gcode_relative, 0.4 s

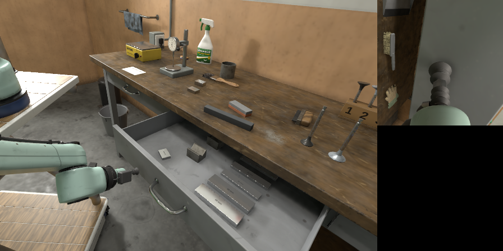R 672 -100 33, 59 69 -42, -7 56 82, 40. Camera 819 -571 542, 2 83 -55, 100 2 7

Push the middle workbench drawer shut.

G91 G1 X19.6 Y19.5 Z0.2 A0.4 B-0.4 C0.0 S40.0
